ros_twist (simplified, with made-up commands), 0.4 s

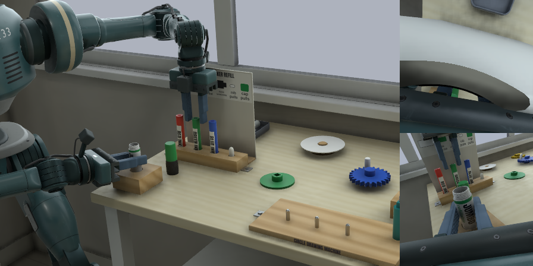R 346 252 827, 5 99 -9, 100 -5 1, 26. L 322 435 874, 1 -1 -100, 93 36 0, 34. Base. Camera 1626 -399 1433, -78 51 -36, 56 82 -7

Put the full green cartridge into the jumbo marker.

right_twist: {linear: {x: 0.000, y: 0.000, z: 0.000}, angular: {x: 0.00, y: 0.00, z: 0.00}}
right_gripper: {position: 0.000}
left_twist: {linear: {x: -0.001, y: 0.000, z: -0.005}, angular: {x: 0.00, y: 0.00, z: 0.00}}
left_gripper: {position: 0.000}
cmd_vel: {linear: {x: 0.000, y: 0.000}, angular: {z: 0.000}}
